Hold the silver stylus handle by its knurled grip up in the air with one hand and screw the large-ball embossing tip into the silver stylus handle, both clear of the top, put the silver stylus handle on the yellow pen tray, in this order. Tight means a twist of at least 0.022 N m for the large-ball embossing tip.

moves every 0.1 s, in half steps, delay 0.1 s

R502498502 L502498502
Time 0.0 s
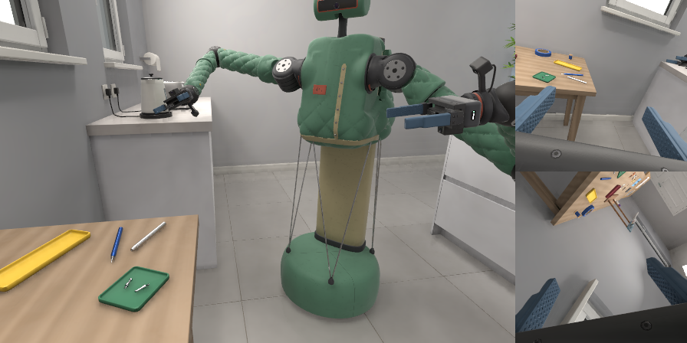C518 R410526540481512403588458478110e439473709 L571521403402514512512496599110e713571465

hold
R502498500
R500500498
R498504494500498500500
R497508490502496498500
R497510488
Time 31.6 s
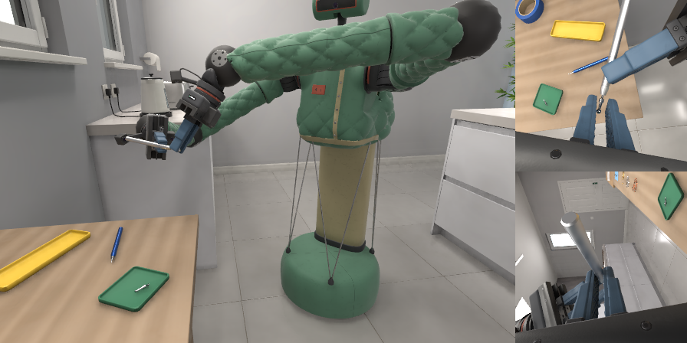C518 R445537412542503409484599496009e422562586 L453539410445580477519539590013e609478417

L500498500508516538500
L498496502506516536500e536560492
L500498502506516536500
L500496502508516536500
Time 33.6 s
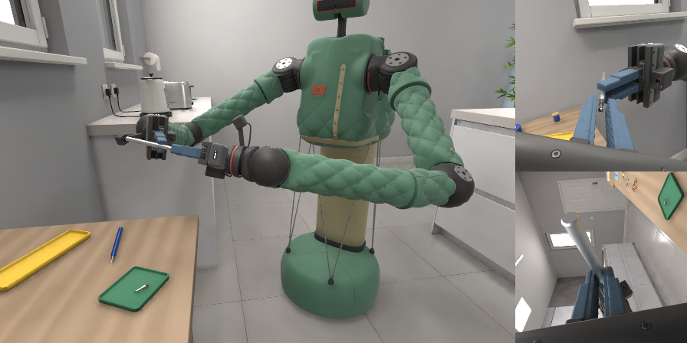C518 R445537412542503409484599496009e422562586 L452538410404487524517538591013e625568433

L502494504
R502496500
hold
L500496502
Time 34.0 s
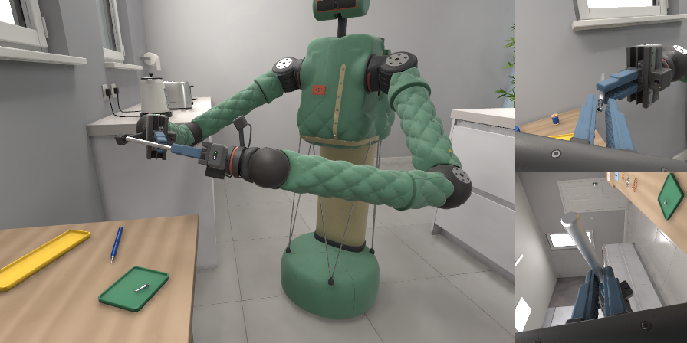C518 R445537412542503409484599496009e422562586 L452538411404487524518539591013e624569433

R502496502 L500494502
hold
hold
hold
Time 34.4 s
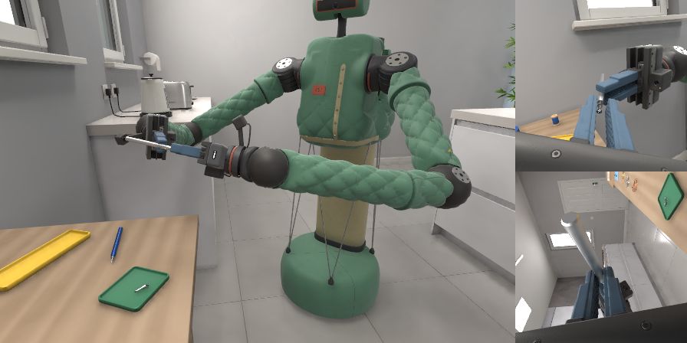C518 R445537412542503409484599496009e422562586 L452538411404487524518539591013e624569433

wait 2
L502496502524502495500
L502496502565508484500e499472484
L502496500595514477500
L504496498605516474500
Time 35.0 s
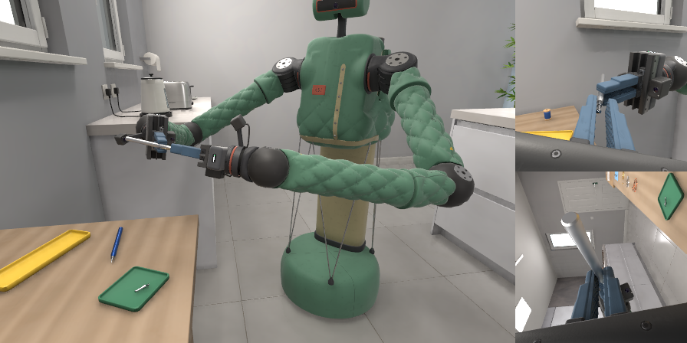C518 R445537412542503409484599496009e422562586 L452538411404486524522517596013e625566431

L502498500607516472500
L502496502607516472500
L502496502609514472500
L502498502607514472500
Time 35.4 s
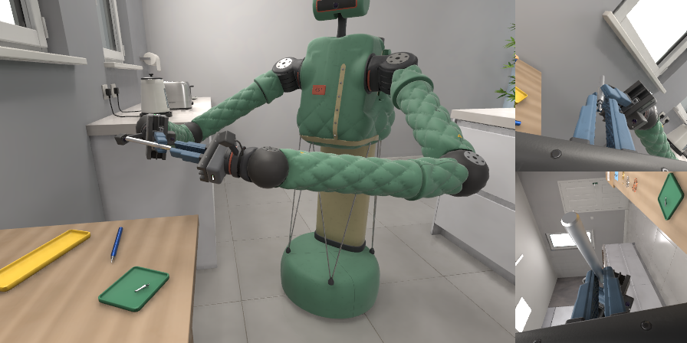C518 R445537412542503409484599496009e422562586 L452538411404486525528442577013e628556426

L502496500609516472500e493448478
L502496500609516472500
L502496502605516472500
L502498502605516472500
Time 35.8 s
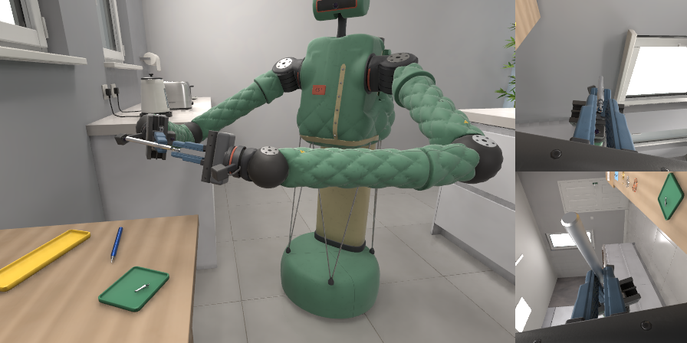C518 R445537412542503409484599496009e422562586 L452538410404487524516402509013e630545421

L502498500607514472500
L502496502607514472500
L502496502609516472500
L502496502609516472500
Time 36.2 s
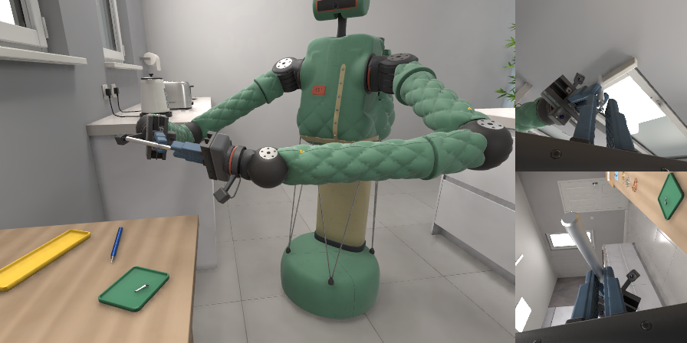C518 R445537412542503409484599496009e422562586 L452538410404487524494423437013e630536418

L500496502609516472500e481446489
L500496502607516472500
L502496500607516474500
L502498502607514472500
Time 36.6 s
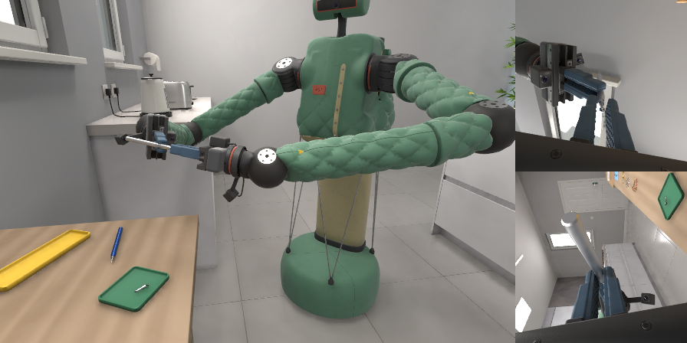C518 R445537412542503409484599496009e422562586 L452538410404487525476493403013e629525416

L502498502609516472500e476446493
L500496502607516472500
L500496500585512477500
L500496502543506490500
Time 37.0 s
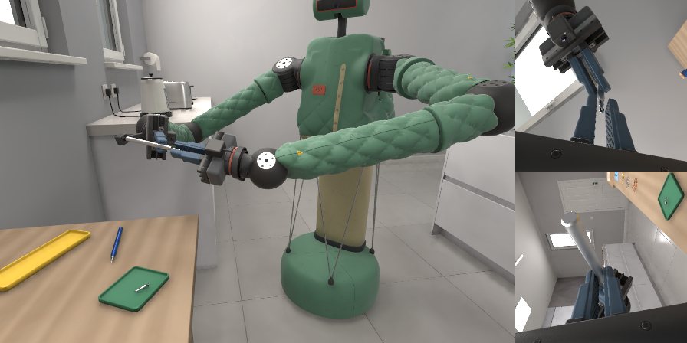C518 R445537412542503409484599496009e422562586 L452538410404486525472567431013e627514414

hold
L502498502500500500500
hold
L502496502498500500487
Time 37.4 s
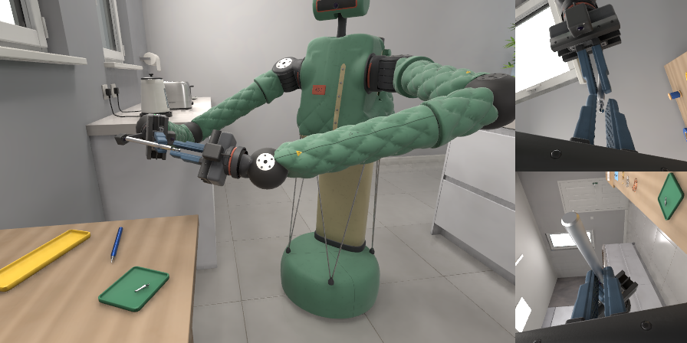C518 R445537412542503409484599496009e422562586 L452538410404486525474580446013e626512414

hold
L502496502500500500500
L502498502
hold
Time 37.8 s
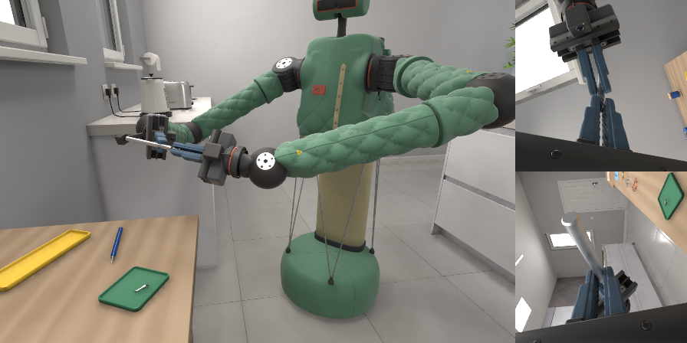C518 R445537412542503409484599496009e422562586 L452538410404486525474580445005e626512414

hold
R502496502 L502496502476496505500
L502496502435490518500
L502498502403486525500e492546506
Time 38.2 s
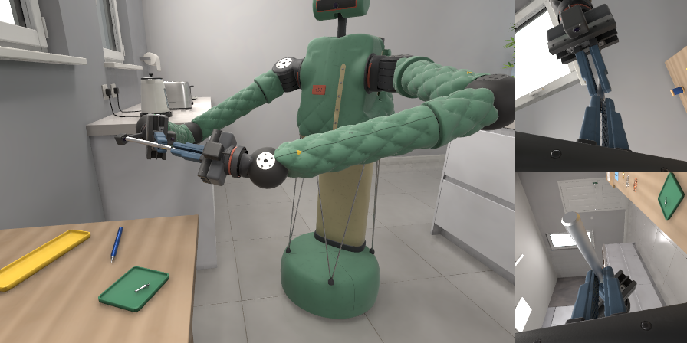C518 R445537412542503409484599495009e422562586 L452538410404487525473572436005e627512414

L502498502393484528500
L502496502393484528500
L502498502391484528500
L502498500391482528500
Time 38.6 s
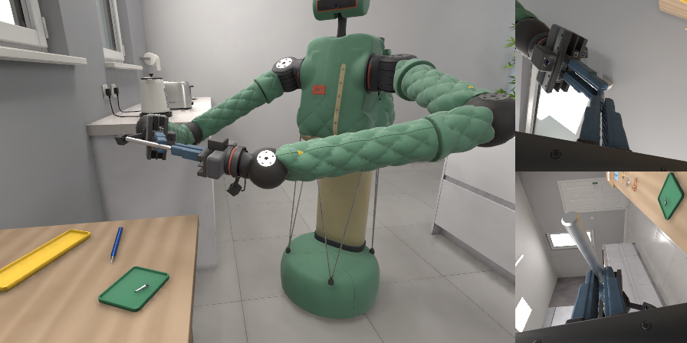C518 R445537412542503409484599496009e422562586 L452538410404486525474502403005e629522415

L500498500391482528500
L502498500393482528500
L502496500393484528500e489552515
L502496500393484528500
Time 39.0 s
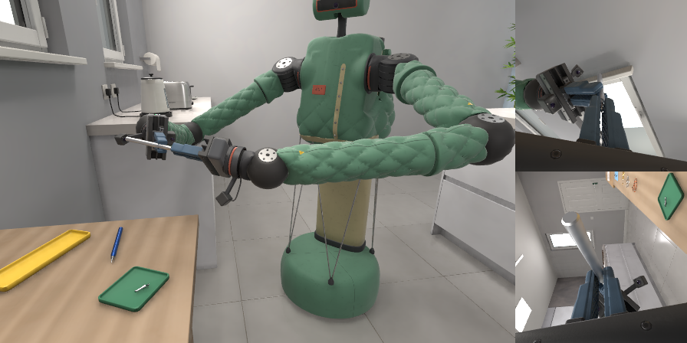C518 R445537412542503409484599496009e422562586 L452538410404486525492429430005e630534418

L500496500391482528500
L500496500392482530500
L502496500394482530500e483554521
L502496500394484530500
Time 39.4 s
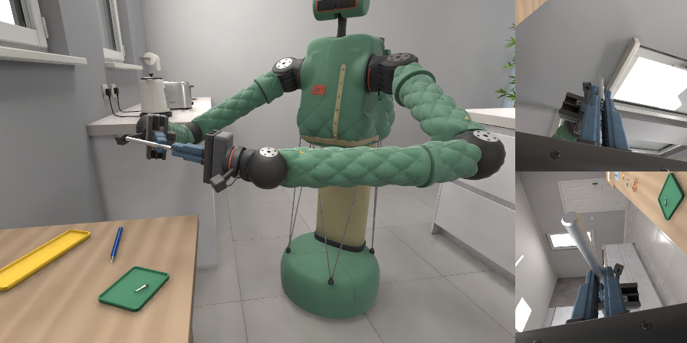C518 R445537412542503409484599496009e422562586 L452538410404486526514401500005e629544421

L502496500392482530500
L502496500393482528500
L502496500393484528500
L502494500393484528500
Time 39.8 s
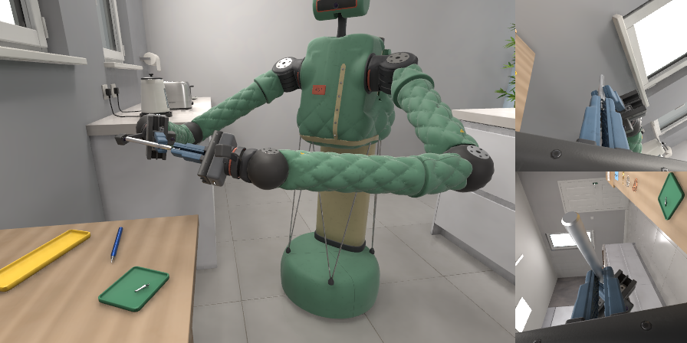C518 R445537412542502409484599495009e422562586 L452538410404486525528436571005e628553425

L500496502396484530500
L502496502394484530500e470554530
L502496500393484528500
L502494500391484528500
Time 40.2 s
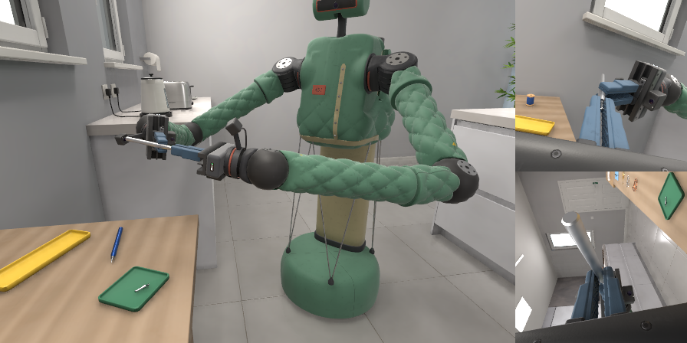C518 R445537412542502409485599495009e422562586 L452538410404486526524510596005e625564430

L502496500394484530500
L502496502396484530500
L502496502392482530500
L502494502393484528500e466540532
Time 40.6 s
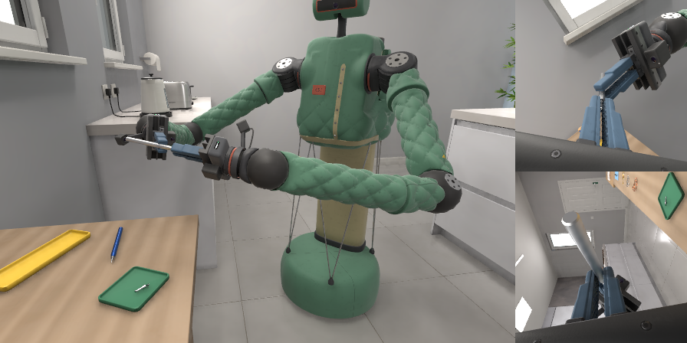C518 R445537412542502410485599495009e422562586 L452538410404486526505579562005e621574437

L502496500393484528500
L502496500417488523500
L502496500457492512500
hold
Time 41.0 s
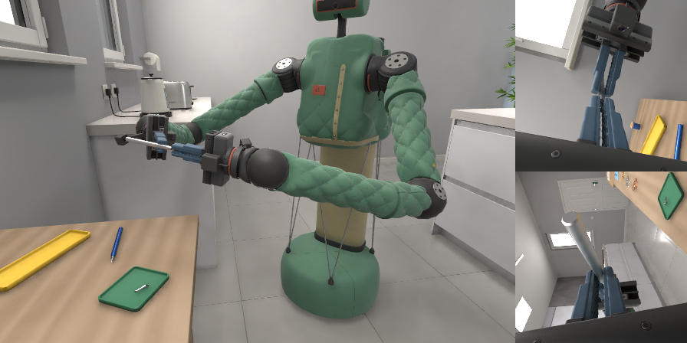C518 R445537412542503409484599496009e422562586 L452538410404486526486599500005e617581443

hold
hold
hold
L504496500500500500510
L504496500500500500507
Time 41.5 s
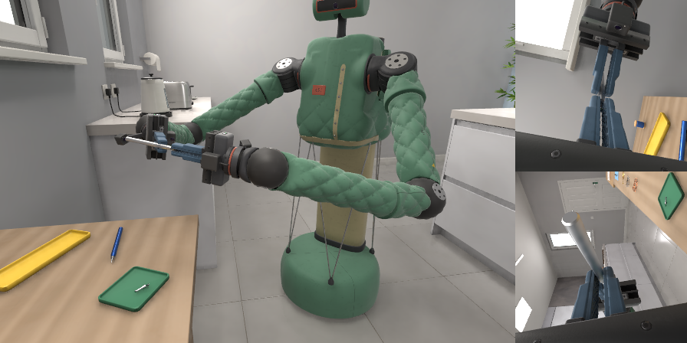C518 R445537412542503409484599496009e422562586 L452538410404486525486599499005e616582443

hold
hold
L502498502506500498500
L502498502543506490500
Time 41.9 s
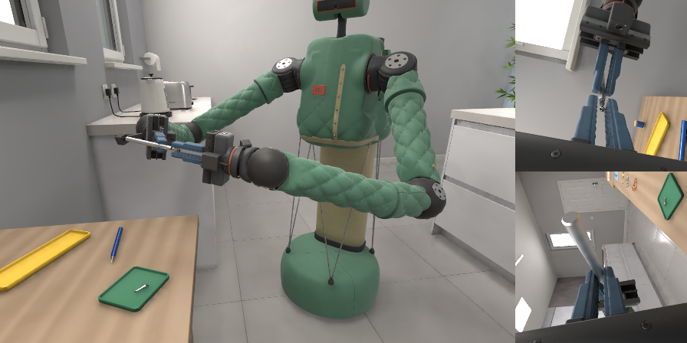C518 R445537412542503409484599496009e422562586 L452538410404487525486599499012e616582443

L502496502583512479500
L502494500605514472500e512460471
L502494502607514472500
L504496500605514472500
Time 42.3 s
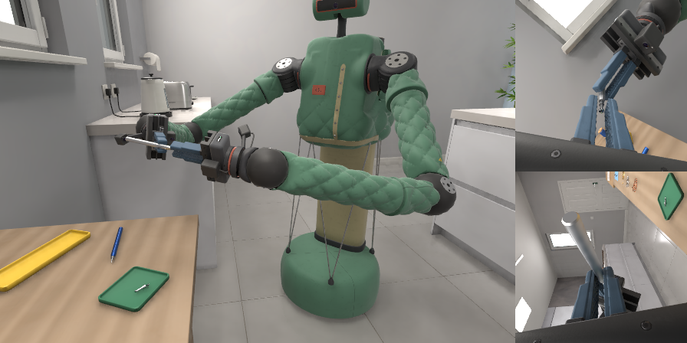C518 R445537412542503409484599496009e422562586 L452538410404487525503584555012e620577439

L504498502609516472500e508458471
L504494500607516472500
L502498502607516472500
L502498502607516472500
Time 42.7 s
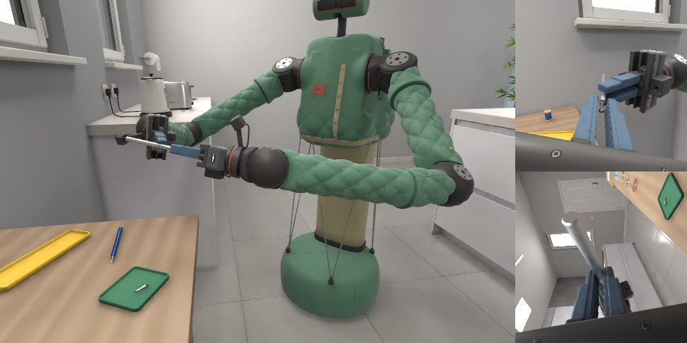C518 R445537412542503409484599496009e422562586 L452538410404487525522520595012e624567432

L502496502609516472500
L502496502609514472500e501452474
L502496502607514472500
L504494500607516472500
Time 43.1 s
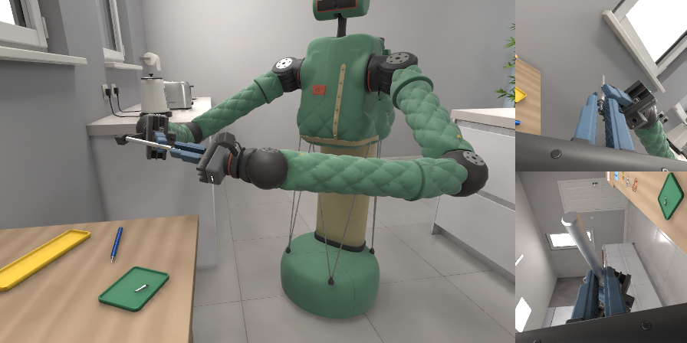C518 R445537412542503409484599496009e422562586 L452538410404486525528442576012e627557427

L502496502607516472500
L502496500606516470500
L502496502607516472500
L502496502607516472500
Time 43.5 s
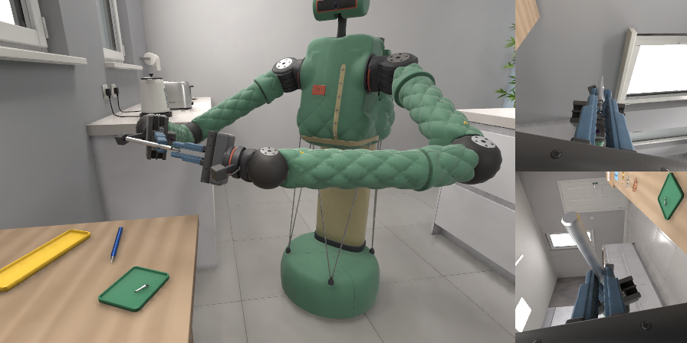C518 R445537412542503409484599496009e422562586 L452538410404487525516402510012e629547422

L502498502607516472500
L502496500606516470500
L502498502608516470500e485446485
L502496502609516472500
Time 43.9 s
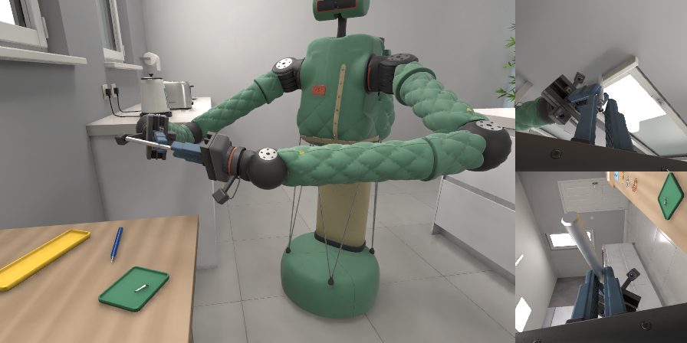C518 R445537412542503409484599496009e422562586 L452538410404486526494423436012e629538419

L502496502605514472500
L500496502607516472500
L500496502607516472500
L502498504607516472500e477446491
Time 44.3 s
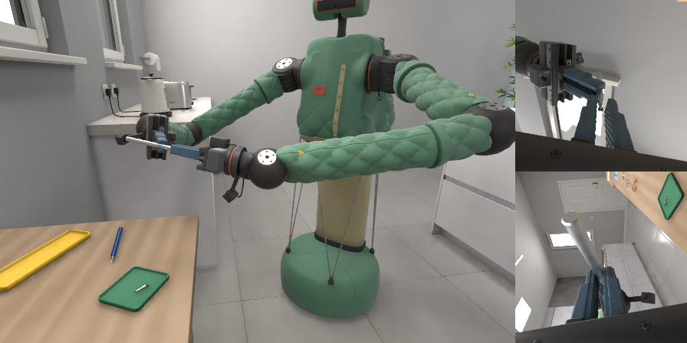C518 R445537412542503409484599496009e422562586 L452538410404486525476493403012e629527416

L502496502607516472500
L502496502607516472500
L500498502599514472500
L502496502563510482500
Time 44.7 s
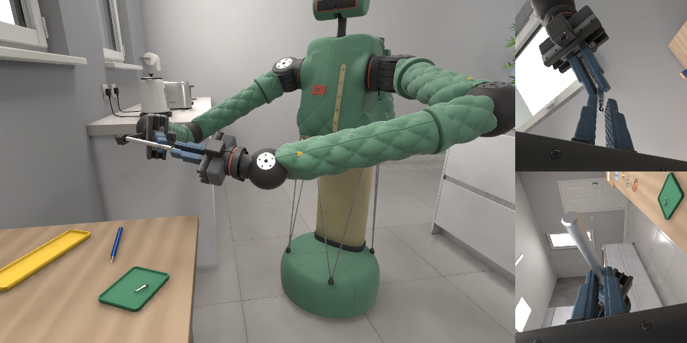C518 R445537412542503409484599496009e422562586 L452538410404486525472567431012e627516414

hold
L502498502
L500496502500500500500
hold
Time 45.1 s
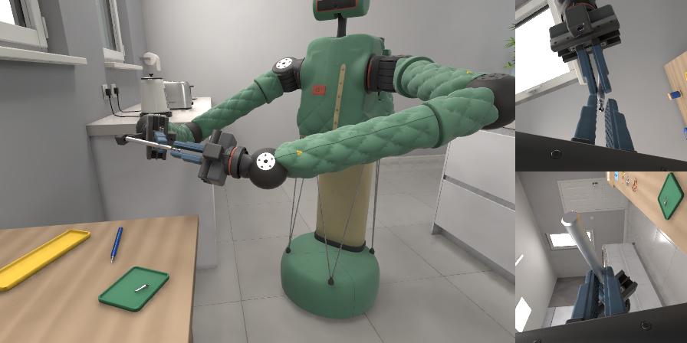C518 R445537412542503409484599496009e422562586 L452538410404486525474579445012e627512414

L502496502
L502496502500500500488
hold
hold
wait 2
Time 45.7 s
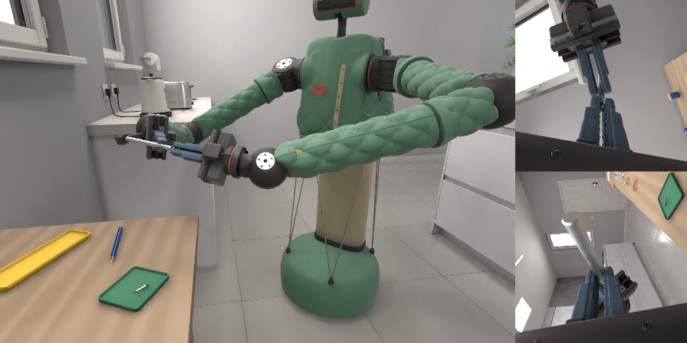C518 R445537412542503409484599496009e422562586 L452538410404486525474580446005e626512414

hold
L502496502492498502500
L502496502457494512500
L502498502417488523500e490536505
L502498502397484528500
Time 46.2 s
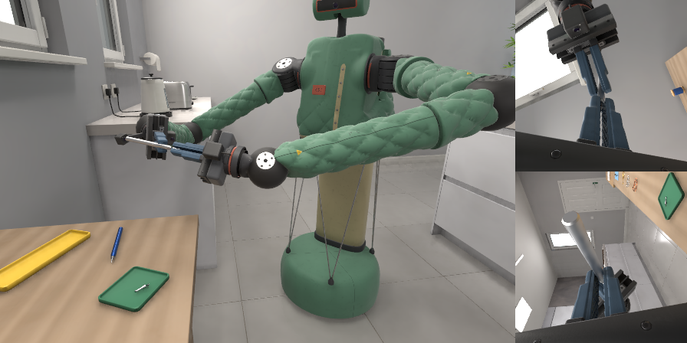C518 R445537412542502409484599495009e422562586 L452538410404486525473571435005e627514414

L502498502391484528500
L502496502391484528500
L502498502393484528500
L502498502395484528500
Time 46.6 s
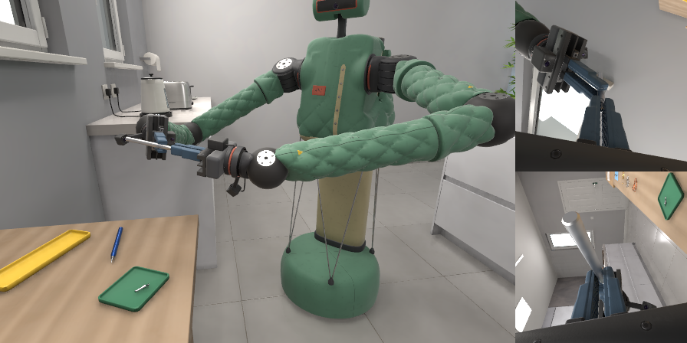C518 R445537412542503409484599496009e422562586 L452538410404486526474500403005e629523415

L502498500391484528500
L502498500393484528500
L502496500394484530500
L502496500394482530500
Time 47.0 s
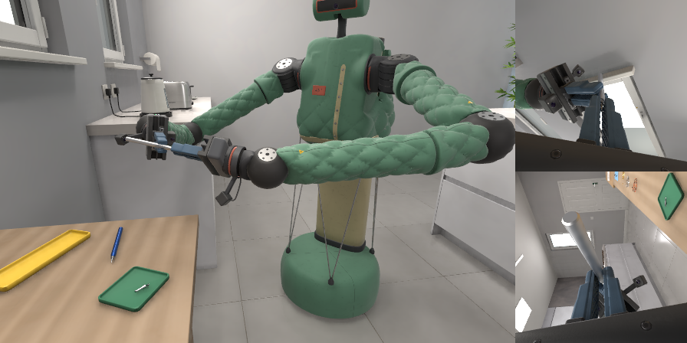C518 R445537412542503409484599496009e422562586 L452538410404487526491429431005e629534418

L502496500392482530500
L502496500394484530500e483550519
L502496500393484528500
L502496500393482528500
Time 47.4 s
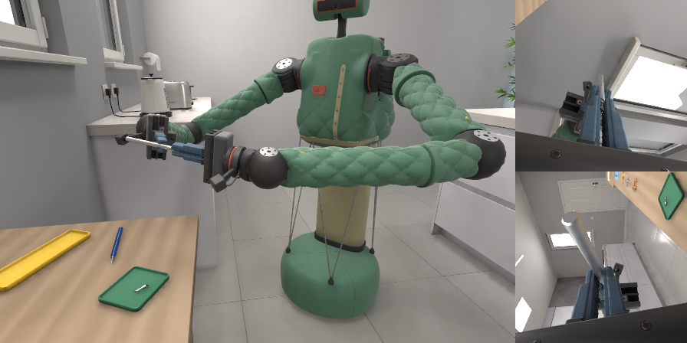C518 R445537412542503409484599496009e422562586 L452538410404486526514401501005e629544421

L502496500396484530500
L502496500396484530500
L502496500394484530500
L502496500394484530500e473552528
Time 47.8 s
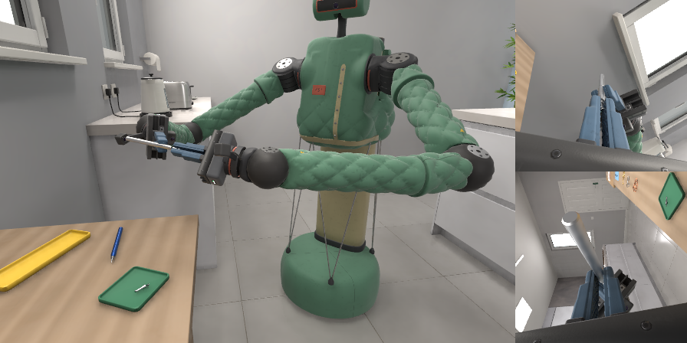C518 R445537412542502409484599495009e422562586 L452538410404487526528436571005e628554425

L502496500394484530500
L502494500394484530500
L502496502395484528500
L502496502393484528500
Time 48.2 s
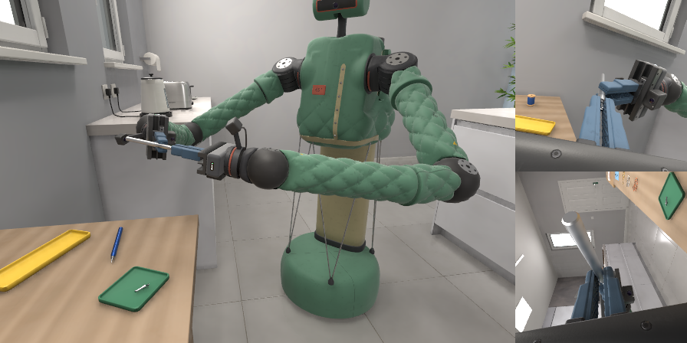C518 R445537412542502409485599495009e422562586 L452538410404487526525511596005e625564430

L502496500394484530500
L502496500394484530500e464550538
L502496500392484530500
L502494502393484528500
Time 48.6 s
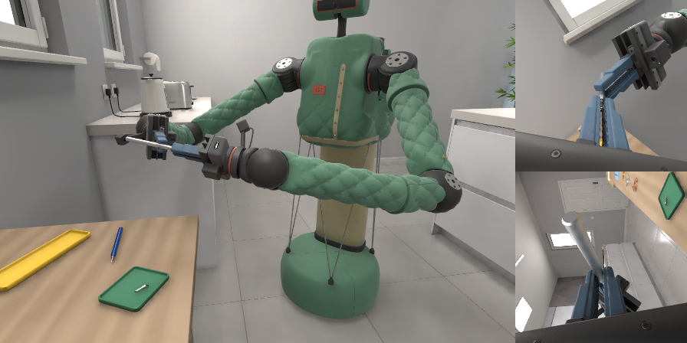C518 R445537412542503409484599495009e422562586 L452538410404487525505579561005e621574437

L502496502399484528500
L502496502435490518500
hold
L504496500
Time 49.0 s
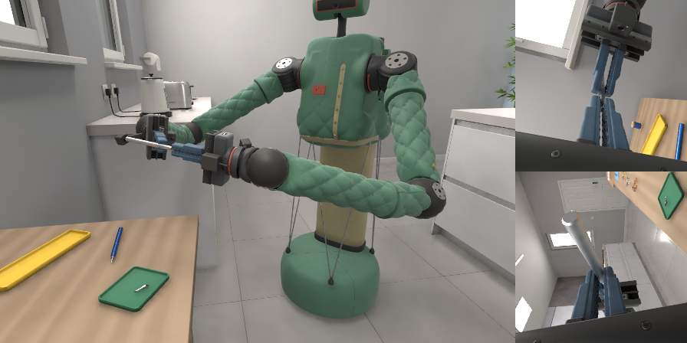C518 R445537412543503410484599496009e422562586 L452538410404486525486599500005e616582443

L504496500500500500500
L504496500500500500510
L504496502500500500507
hold
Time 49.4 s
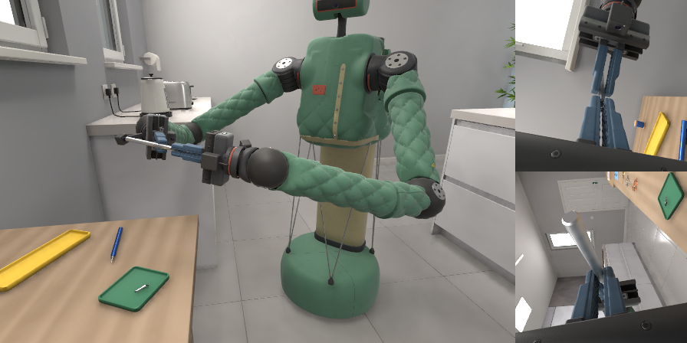C518 R445537412542503409484599496009e422562586 L452538410404487526486599498005e616581443

hold
L502496500506500500500
L502496500543504490500
L502496502583510477500e509472475
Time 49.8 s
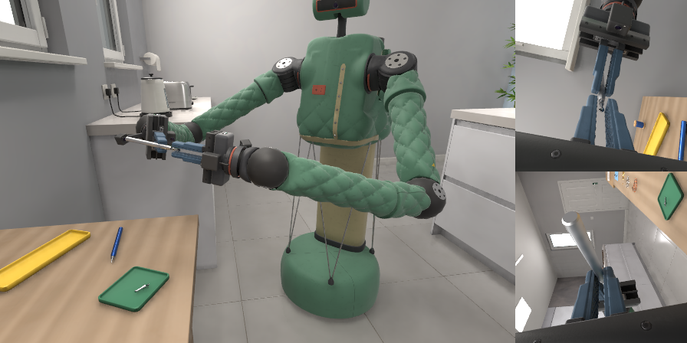C518 R445537412542503409484599496009e422562586 L452538410404486525486599500012e616582443

L504496500603514472500
L504496500607516472500e510460469
L502496502611516472500
L502494502609516472500
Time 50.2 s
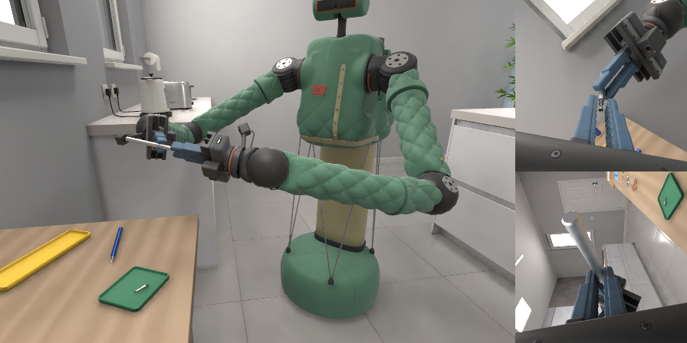C518 R445537412542503409484599496009e422562586 L452538410404487525506578562012e621574437

L502496502607514472500
L504496500607514472500e506454472
L502496502607516472500
L502496502609516472500
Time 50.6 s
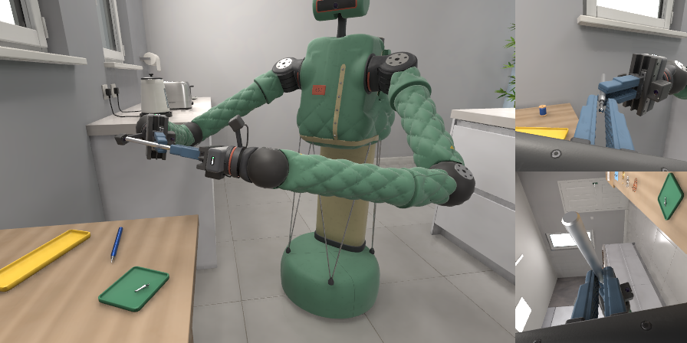C518 R445537412542503409484599496009e422562586 L452538410404487525524510597012e625565431

L502496502609516472500
L502496502607514472500
L502496500606516470500
L502496502606516470500e495448478
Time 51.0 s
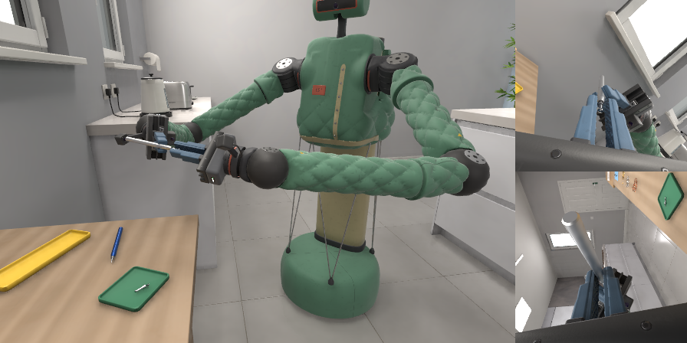C518 R445537412542503409484599496009e422562586 L452538410404486525528435570012e628555426

L502496502605516472500
L502498502605514472500
L502498502608516470500
L502496502607516472500e489450485
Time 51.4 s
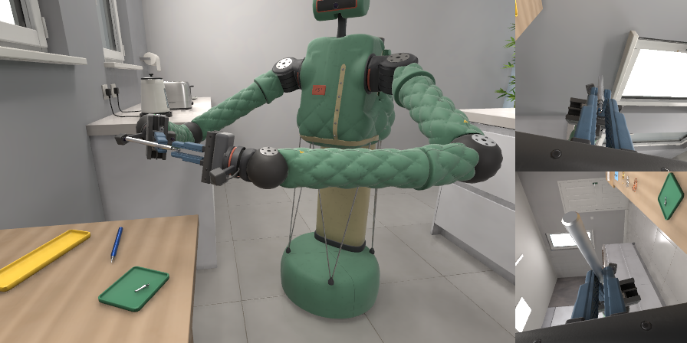C518 R445537412542503409484599496009e422562586 L452538410404487526514401499012e629545421

L502496502605514472500
L502496500605514472500
L502496502607516472500
L502496502605516472500
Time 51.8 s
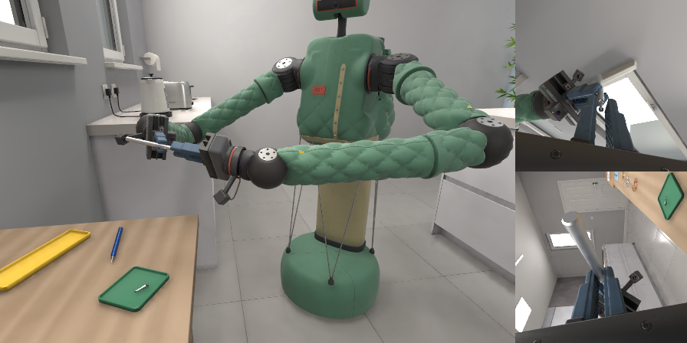C518 R445537412542503409484599496009e422562586 L452538410404486525491430429012e629535418

L502496502606516470500
L502496502606516470500
L500496502607516472500
L500498502605514472500e476450493
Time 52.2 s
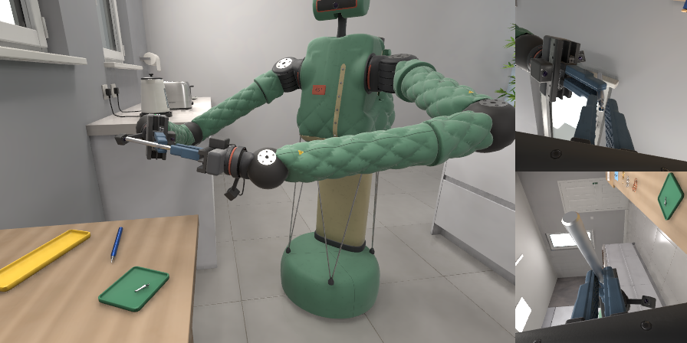C518 R445537412542503409484599496009e422562586 L452538410404486526474503404012e629524416

L502498502607516472500
L502496502603514472500
L502498502563510482500
hold
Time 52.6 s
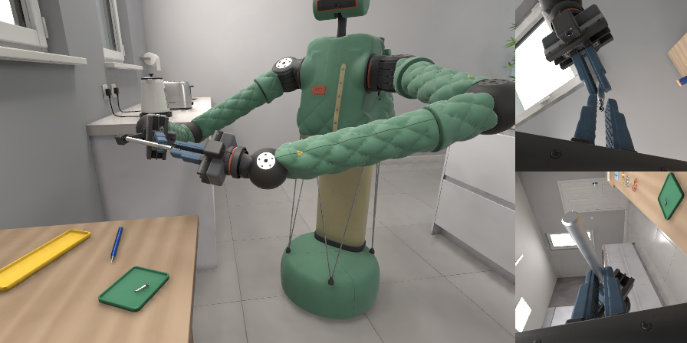C518 R445537412542503409484599496009e422562586 L452538410404486525473573437012e627514414

L502498502504500500500
hold
hold
L502496502498500500488
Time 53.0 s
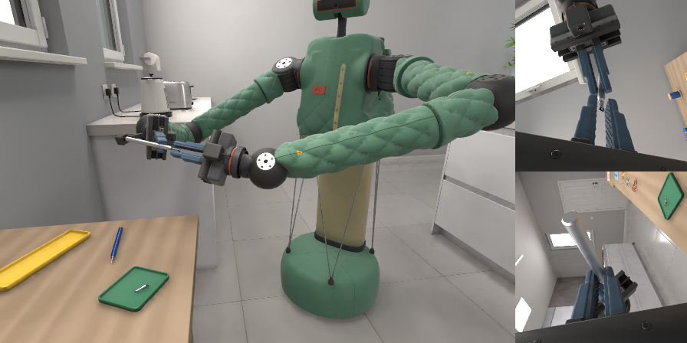C518 R445537412542503409484599496009e422562586 L452538410404486525474580446012e627513414

hold
hold
hold
L500496502492500502500
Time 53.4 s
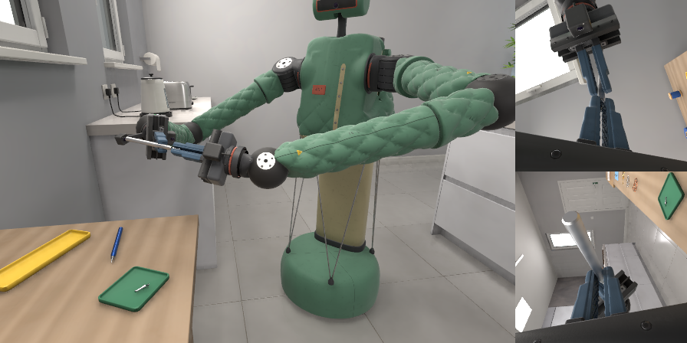C518 R445537412542503409484599496009e422562586 L452538410404486525474579445005e627512414

L500496502457494510500
L500498504419488521500e490536505
L502498502397484528500
L502498502392484530500
